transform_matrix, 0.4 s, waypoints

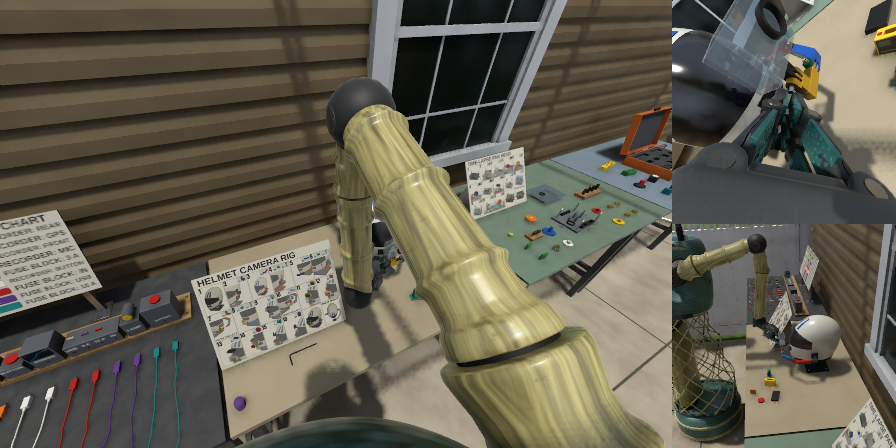R 707 -337 978, 70 -62 -35, -51 -10 -86, 5. Base. Head -15 40. Camera 132 -21 1685, 74 -20 -64, -25 -97 0
matrix: -0.498 -0.506 0.704 0.707 -0.779 -0.096 -0.619 -0.337 0.381 -0.857 -0.347 0.978; gripper: 0.005
base: 0.000 0.000 0.000
head: -0.258 0.699

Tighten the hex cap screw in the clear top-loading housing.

matrix: -0.584 0.175 0.793 0.706 -0.802 0.026 -0.596 -0.335 -0.124 -0.984 0.125 0.981; gripper: 0.000
base: 0.000 0.000 -0.001
